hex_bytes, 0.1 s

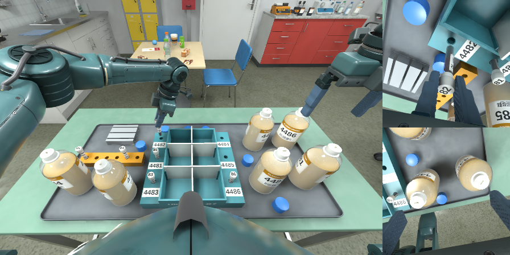R 328 216 272, 0 100 0, 100 0 0, 110. L -128 387 418, -39 91 -11, 27 0 -96, 19. Base. Head 0 45. Camera 530, 0 71 71, 100 0 0

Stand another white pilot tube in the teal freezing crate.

80080080080080080000081D800841800800800DDD800800800800800
